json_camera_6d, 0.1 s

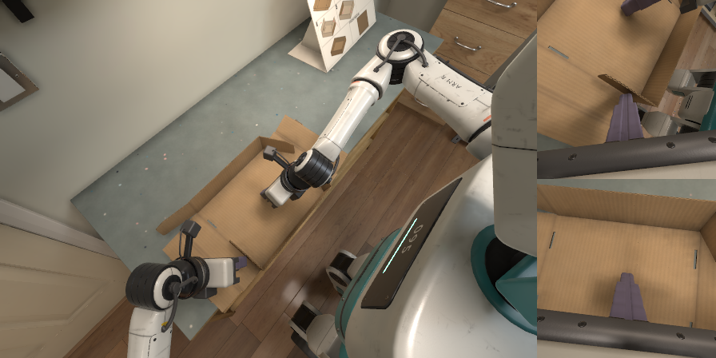R -8 44 730, -38 25 89, 63 -64 45, 0. L -67 203 606, 40 17 90, 91 -15 -38, 0. Base. Camera 688, -1 -46 -89
{"right": {"position": [-0.008, 0.044, 0.730], "rotation": [-0.678, -0.730, -0.088, 0.627, -0.637, 0.449], "gripper": 0.000}, "left": {"position": [-0.067, 0.203, 0.606], "rotation": [-0.071, -0.975, 0.211, 0.914, -0.149, -0.377], "gripper": 0.000}, "base": [0.000, 0.000, 0.000]}

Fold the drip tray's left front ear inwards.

{"right": {"position": [-0.006, 0.047, 0.737], "rotation": [-0.683, -0.726, -0.077, 0.628, -0.638, 0.446], "gripper": 0.000}, "left": {"position": [-0.048, 0.181, 0.617], "rotation": [-0.159, -0.958, 0.238, 0.906, -0.238, -0.350], "gripper": 0.000}, "base": [0.000, 0.000, 0.000]}
